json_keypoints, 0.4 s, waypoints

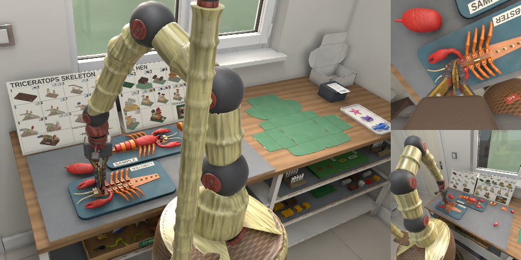R 499 95 76, 0 0 -100, -57 -82 0, 0. Base. Camera -407 604 1000, 56 -61 -56, -69 -72 9
{"arm": {"points": [499.2, 95.0, 196.1, 504.7, 103.0, 76.1, 493.2, 86.6, 76.2]}, "base": [0.0, 0.0, 0.000]}

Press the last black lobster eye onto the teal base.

{"arm": {"points": [502.1, 94.1, 191.7, 507.7, 102.1, 71.7, 496.1, 85.6, 71.7]}, "base": [0.2, 0.1, 0.000]}
